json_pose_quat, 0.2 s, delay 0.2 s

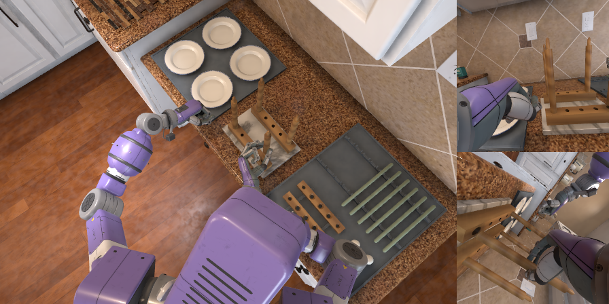R 533 -47 191, 86 -50 1, 50 86 0, 15, tips 15 32 124, 24 62 125, 6 63 125, -10 43 56. L 626 164 112, 7 -57 -82, -87 36 -32, 0, tips 35 -65 102, 21 -42 64, 5 -40 64, -10 -38 59. Base. Camera 192 -50 1118, 31 12 -94, 22 -98 -5
{"right": {"position": [0.533, -0.047, 0.191], "rotation": [0.685, 0.183, 0.680, -0.187], "gripper": 0.015, "thumb": [0.015, 0.032, 0.124], "index": [0.024, 0.062, 0.125], "middle": [0.006, 0.063, 0.125], "ring": [-0.010, 0.043, 0.056]}, "left": {"position": [0.626, 0.164, 0.112], "rotation": [0.123, 0.495, -0.816, 0.274], "gripper": 0.000, "thumb": [0.035, -0.065, 0.102], "index": [0.021, -0.042, 0.064], "middle": [0.005, -0.040, 0.064], "ring": [-0.010, -0.038, 0.059]}, "base": [0.000, 0.000, 0.000]}

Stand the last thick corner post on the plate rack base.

{"right": {"position": [0.533, -0.049, 0.190], "rotation": [0.684, 0.182, 0.681, -0.187], "gripper": 0.000, "thumb": [0.015, 0.042, 0.122], "index": [0.023, 0.057, 0.124], "middle": [0.006, 0.059, 0.124], "ring": [-0.010, 0.042, 0.056]}, "left": {"thumb": [0.034, -0.066, 0.101], "index": [0.021, -0.041, 0.064], "middle": [0.005, -0.039, 0.064], "ring": [-0.010, -0.037, 0.059]}}
